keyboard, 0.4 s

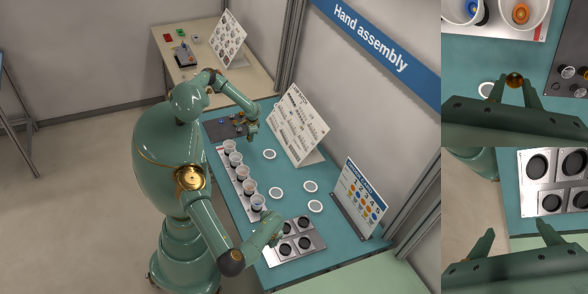R 213 1393 715, -1 100 0, 89 1 45, 85. L 190 1442 1419, 1 100 0, -20 0 98, 34. Base. Camera 1547, 1 73 68, 100 -2 0

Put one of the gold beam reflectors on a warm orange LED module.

L> a5 r17 s93 e4 x6
